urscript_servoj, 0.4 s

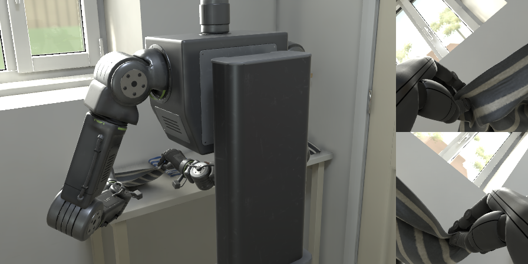R joints 11 27 -54 88 -93 -43 122, 530 -88 891, 84 15 -52, 51 9 85, 0, tips 13 34 105, 20 41 105, 4 41 106, -11 39 102, -23 40 92. L joints 5 26 -44 89 -99 -38 124, 529 117 891, 85 -12 -52, -51 7 -85, 0, tips 13 -40 102, 18 -49 106, 3 -46 104, -11 -42 102, -23 -44 92. Torso joints 825. Base. Camera -725 532 1420, 82 -50 -29, -53 -85 -3
servoj([0.1837, 0.4660, -0.9383, 1.5324, -1.6261, -0.7453, 2.1255]) # right
rq_move(255) # right
set_thumb([0.013, 0.034, 0.105]) # right
set_index([0.020, 0.041, 0.105]) # right
set_middle([0.004, 0.041, 0.106]) # right
set_ring([-0.011, 0.039, 0.102]) # right
set_little([-0.023, 0.040, 0.092]) # right
servoj([0.0814, 0.4511, -0.7723, 1.5542, -1.7243, -0.6611, 2.1628]) # left
rq_move(255) # left
set_thumb([0.013, -0.040, 0.102]) # left
set_index([0.018, -0.049, 0.106]) # left
set_middle([0.003, -0.046, 0.104]) # left
set_ring([-0.011, -0.042, 0.102]) # left
set_little([-0.023, -0.044, 0.092]) # left
set_torso([0.825])
set_base([0.000, 0.000, 0.0000])

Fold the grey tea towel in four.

servoj([0.1276, 0.4568, -1.0189, 1.4321, -1.7775, -0.8778, 2.2811]) # right
set_thumb([0.015, 0.058, 0.094]) # right
set_index([0.016, 0.028, 0.099]) # right
set_middle([0.004, 0.033, 0.102]) # right
set_ring([-0.011, 0.038, 0.102]) # right
servoj([0.0359, 0.4566, -0.8677, 1.4507, -1.8745, -0.8151, 2.3308]) # left
set_thumb([0.014, -0.051, 0.096]) # left
set_index([0.017, -0.037, 0.101]) # left
set_middle([0.004, -0.043, 0.103]) # left
set_ring([-0.011, -0.043, 0.102]) # left
set_little([-0.023, -0.045, 0.092]) # left
